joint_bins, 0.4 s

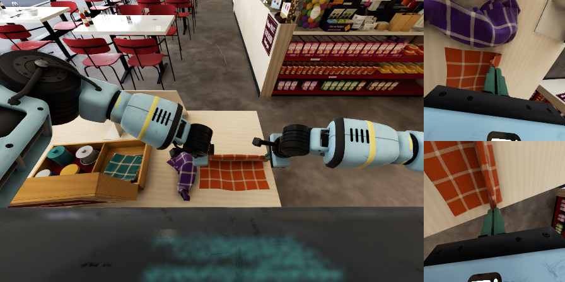R joints 88 51 -103 117 51 -67 -13, 443 -228 98, 35 0 -94, 94 -1 35, 2. L joints 107 11 -125 103 -117 59 14, 448 36 99, 36 0 -93, 93 -1 36, 2. Torso joints 504. Base. Head 0 52. Camera 107 0 623, 62 0 -78, 0 -100 0

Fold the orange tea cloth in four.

107 135 120 149 74 128 159 5 113 122 118 149 78 146 175 7 128 128 128 128 128 128
